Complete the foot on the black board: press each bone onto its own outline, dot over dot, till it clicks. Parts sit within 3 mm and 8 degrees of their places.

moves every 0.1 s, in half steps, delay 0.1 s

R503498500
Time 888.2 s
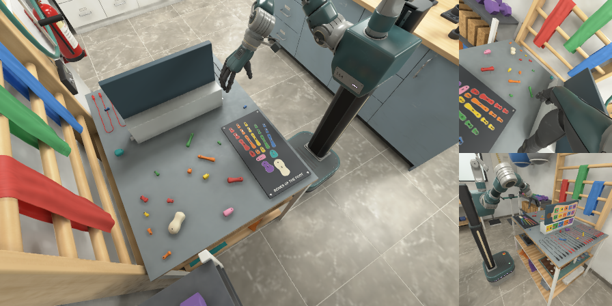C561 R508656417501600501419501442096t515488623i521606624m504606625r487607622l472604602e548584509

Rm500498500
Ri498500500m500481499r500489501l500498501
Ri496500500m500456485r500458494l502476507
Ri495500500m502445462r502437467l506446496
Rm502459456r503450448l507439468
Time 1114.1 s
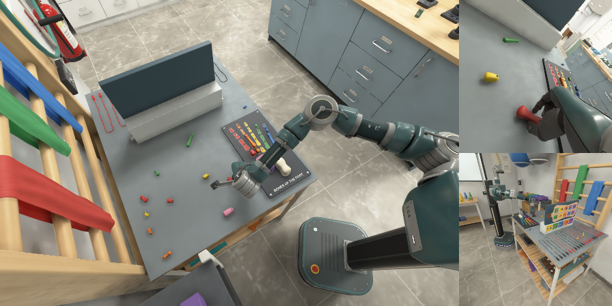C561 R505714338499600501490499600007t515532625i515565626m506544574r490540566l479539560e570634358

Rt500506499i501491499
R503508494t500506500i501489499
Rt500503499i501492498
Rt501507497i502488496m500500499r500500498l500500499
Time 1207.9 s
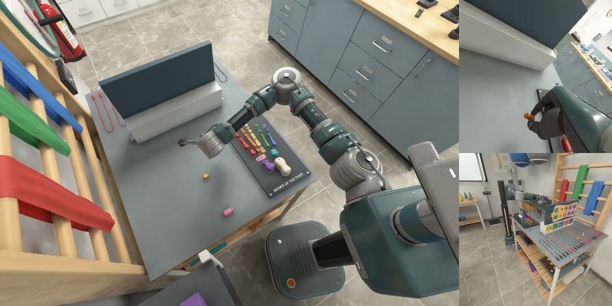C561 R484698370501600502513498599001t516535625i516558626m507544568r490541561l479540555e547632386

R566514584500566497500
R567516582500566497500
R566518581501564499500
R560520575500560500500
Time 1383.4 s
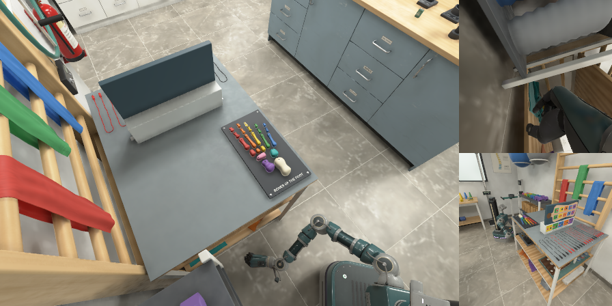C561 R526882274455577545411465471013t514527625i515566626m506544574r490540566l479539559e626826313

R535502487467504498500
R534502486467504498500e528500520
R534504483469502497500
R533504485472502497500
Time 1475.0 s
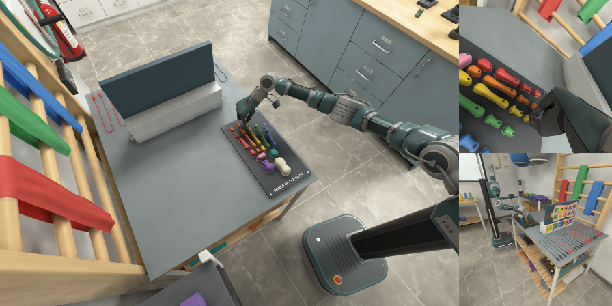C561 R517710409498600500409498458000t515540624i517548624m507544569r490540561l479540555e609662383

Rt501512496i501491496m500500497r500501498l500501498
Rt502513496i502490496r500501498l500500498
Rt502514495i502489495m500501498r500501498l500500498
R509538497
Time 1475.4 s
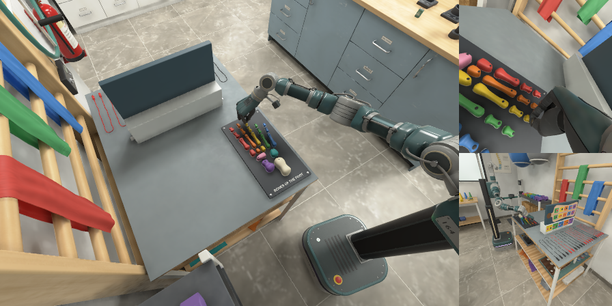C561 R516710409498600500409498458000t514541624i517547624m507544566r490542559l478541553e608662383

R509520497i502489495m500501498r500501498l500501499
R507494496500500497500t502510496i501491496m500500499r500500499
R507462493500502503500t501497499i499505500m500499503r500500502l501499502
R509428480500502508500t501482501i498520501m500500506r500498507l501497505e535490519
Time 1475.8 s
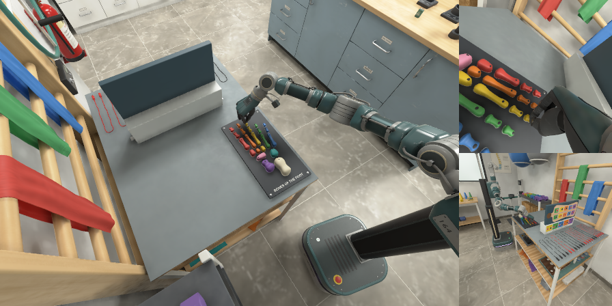C561 R517709409500600500409500458000t513542623i517548625m507545564r490542557l478542552e610662384

R512410458500502514500t502478501i498525501m500498508r500499505l500498504
R512424441498504516500t501482501m500499506l500499503
R510450434497504514500r500500502
R507470442497502511500m500500502l501500502
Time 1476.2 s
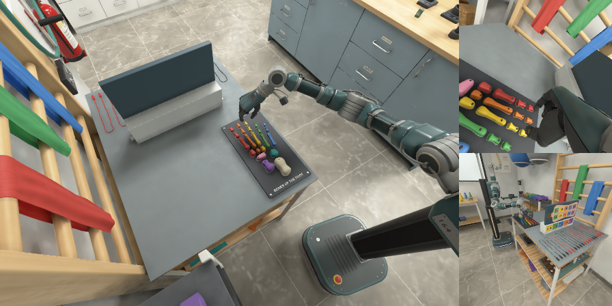C561 R518693400489599500408490461021t515521624i515573626m507543573r490541563l478539556e619662387

R506484455500502508500r500500502
R504492470500502506500r500500502l501500502
Rl500500502
Rm500501500r500499501
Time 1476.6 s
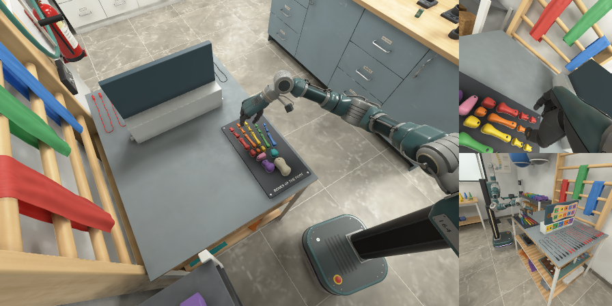C561 R519690392484599500409485462024t515519624i515574626m507543574r490541565l479539559e624667385

hold
R503500497
R511500494500494503500
R530500493501486507500
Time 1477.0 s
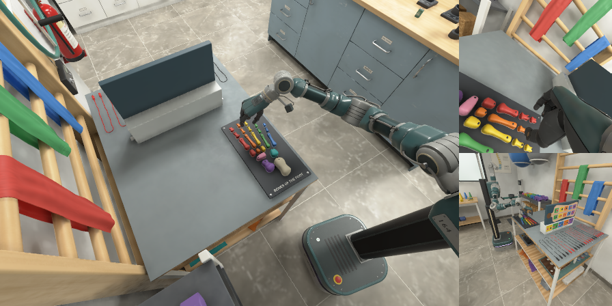C561 R519690392484599499409485462024t515519624i515574626m507544574r490540566l478539560e624667385

R550500490503476511500
R568500486503466514500
R576500484503460517500
R575500485501460518500
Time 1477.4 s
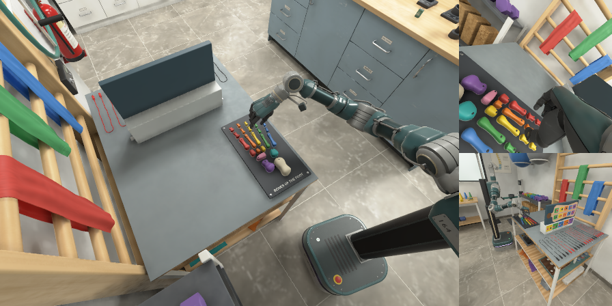C561 R530690390475597497420478444024t515519624i515574626m507544574r490540566l478539560e631673383

R565502486501466516500
R548502489500474511500
R530500493499482507500
R514500497
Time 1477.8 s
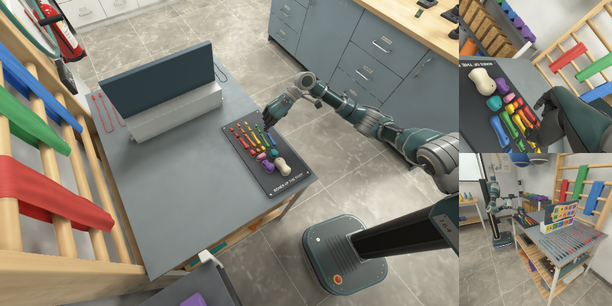C561 R542690387466594490438470428024t515519624i515574626m507544574r490540566l478539560e640678380

hold
hold
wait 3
R499500499
hold
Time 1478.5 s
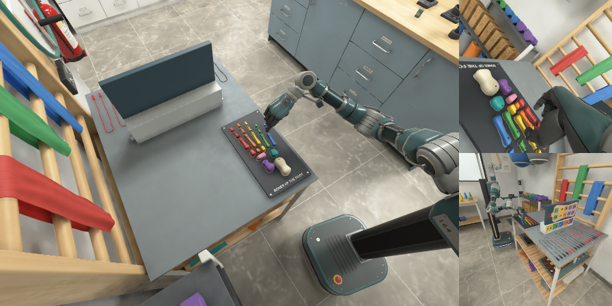C561 R543690387466593489439469427024t515519624i515574626m507544574r490540566l478539560e640679379

hold
hold
hold
hold
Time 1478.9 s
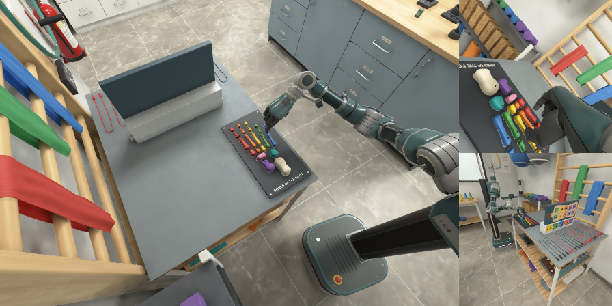C561 R542691387466593489439469427024t515519624i515574626m507544574r490540566l478539560e640678379

hold
hold
hold
hold
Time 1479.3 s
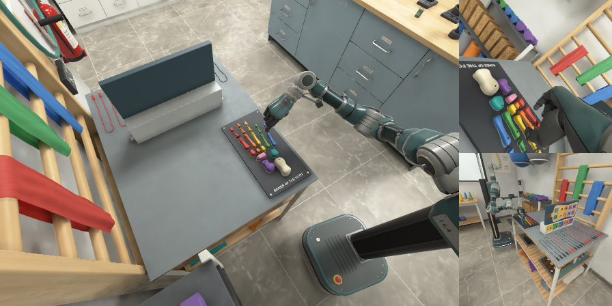C561 R542690387466593489439469427024t515519624i515574626m507544574r490540566l478539560e640678379

done
